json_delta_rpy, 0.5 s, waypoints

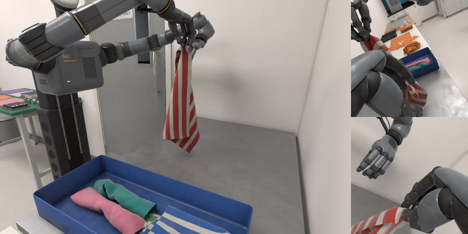R 649 82 1286, 10 32 -94, 28 90 34, 0, tips 17 43 121, 24 56 124, 6 56 123, -13 51 121. L 563 280 1202, -23 -22 -95, -12 97 -20, 36, tips 16 -21 124, 26 -73 124, 6 -73 124, -15 -73 121. Base. Camera 1004 -626 1260, -46 83 -32, 88 48 0

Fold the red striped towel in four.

{"right": {"position": {"x": 0.2, "y": -0.3, "z": -0.1}, "thumb": {"thumb_x": 2.4, "thumb_y": 15.7, "thumb_z": -7.0}, "index": {"index_x": -1.0, "index_y": -12.8, "index_z": -5.2}, "middle": {"middle_x": 0.0, "middle_y": -4.3, "middle_z": -2.0}, "ring": {"ring_x": -0.1, "ring_y": -0.1, "ring_z": 0.0}}, "left": {"position": {"x": 8.3, "y": 16.5, "z": -18.2}, "rotation": {"roll": 0.1, "pitch": 7.6, "yaw": 14.3}, "grip": 0.38, "thumb": {"thumb_x": 0.1, "thumb_y": 0.7, "thumb_z": 0.0}, "index": {"index_x": -0.3, "index_y": -0.1, "index_z": 0.0}, "middle": {"middle_x": 0.0, "middle_y": -0.1, "middle_z": 0.0}, "ring": {"ring_x": 0.2, "ring_y": -0.3, "ring_z": 0.0}}, "base": {"forward": -0.2, "left": 0.0, "turn_left": 0.0}}
